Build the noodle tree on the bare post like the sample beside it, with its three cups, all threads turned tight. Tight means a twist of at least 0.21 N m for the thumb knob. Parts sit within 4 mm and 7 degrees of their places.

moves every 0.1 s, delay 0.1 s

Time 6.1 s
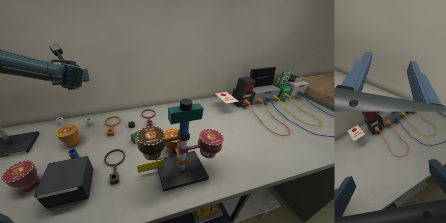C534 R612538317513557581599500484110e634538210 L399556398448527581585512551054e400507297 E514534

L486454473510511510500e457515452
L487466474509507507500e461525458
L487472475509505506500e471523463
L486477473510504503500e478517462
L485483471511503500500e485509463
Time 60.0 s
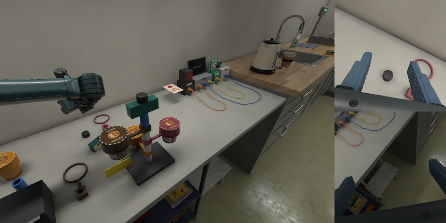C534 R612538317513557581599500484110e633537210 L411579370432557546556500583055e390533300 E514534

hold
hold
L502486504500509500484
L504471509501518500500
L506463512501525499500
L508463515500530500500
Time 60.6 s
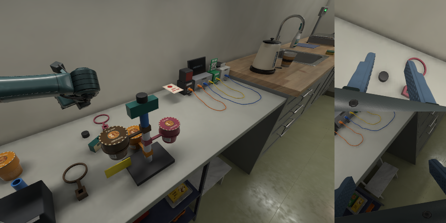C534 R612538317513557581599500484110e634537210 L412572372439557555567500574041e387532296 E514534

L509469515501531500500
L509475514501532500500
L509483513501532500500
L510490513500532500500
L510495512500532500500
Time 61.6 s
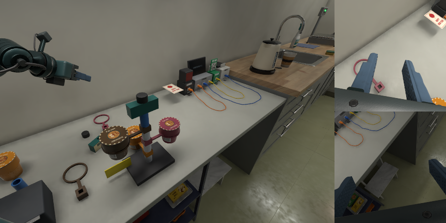C534 R612538317513557581599500484110e634537210 L422558386528558577594500466039e374540278 E514534

L507537506501527500500e507499513
L508546505501525500500e509500518
L506551505501521500500
L505554504501518500500
L504548503501515500500
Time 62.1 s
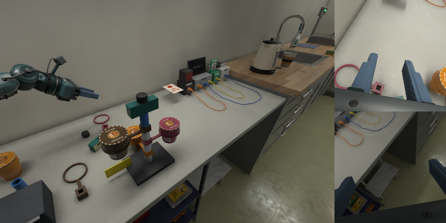C534 R612538317513557581599500484110e634537210 L426580390560558555568500426039e379540286 E514534

L504539502501512500500
L503524500501508500500
L501509500
hold
hold
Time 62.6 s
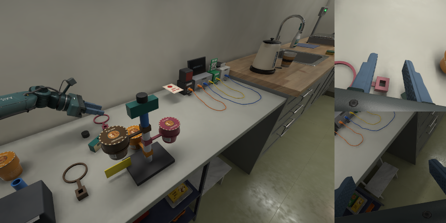C534 R612538317513557581599500484110e634537210 L427598390570557543552500415039e384546294 E514534

hold
L500500500
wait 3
L498508498499500500500
L497518498
L498526499500499500500
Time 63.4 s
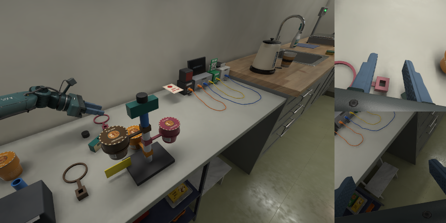C534 R612538317513557581599500484110e634537210 L427599390570557543552500415039e384547295 E514534

L500529500
L500530500
L500529500
L500527500
L500522500e507507507
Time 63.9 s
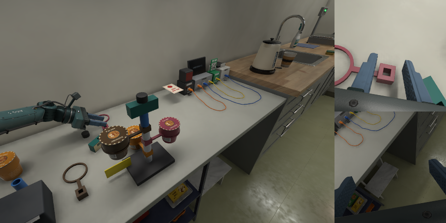C534 R612538317513557581599500484110e634537210 L427615390570557543553500415039e387553297 E514534

L500513500e505502505
Le501502500
hold
hold
L500500500500500500462
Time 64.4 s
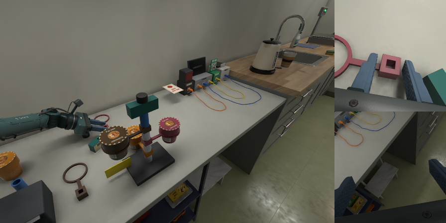C534 R612538317513557581599500484110e634537210 L427621390570557543553500415039e389556299 E514534

hold
hold
hold
L500497500
L500487500
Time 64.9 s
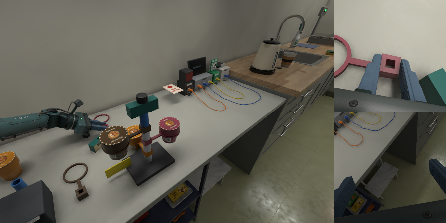C534 R612538317513557581599500484110e634537210 L427621390570557543553500415027e389556299 E514534

L500475500
L501467501500499500500
L503463503500497500500
L507458507500492500500
L511454510499487500500
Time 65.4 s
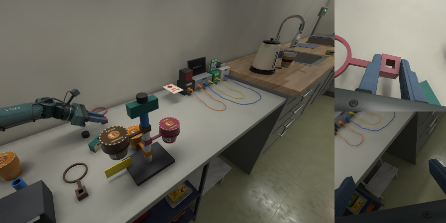C534 R612538317513557581599500484110e634537210 L427607391568557545555500416027e385549295 E514534

Re500501500 L512451513499484500500e494475493
L513452513500483500500e498473495
L513452513500482500500e501473498
L513451513499483500500e504478502
L513450514499483499500e507478504
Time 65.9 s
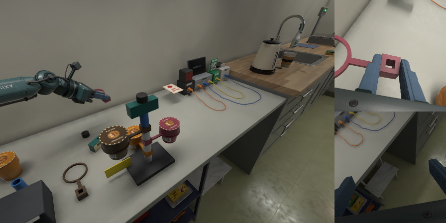C534 R612538317513557581599500484110e634538210 L434581397552558563577500436027e383536292 E514534

L513452514500482499500e511477508
L512452513500482500500e513479510
L512453512500482500500
L510460511500484500500
L507468509500488500500
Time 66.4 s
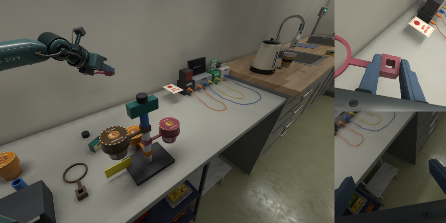C534 R612538317513557581599500484110e634538210 L441554405529558577594500465027e389524296 E514534

L504482505500493500500
hold
hold
L500500500
hold
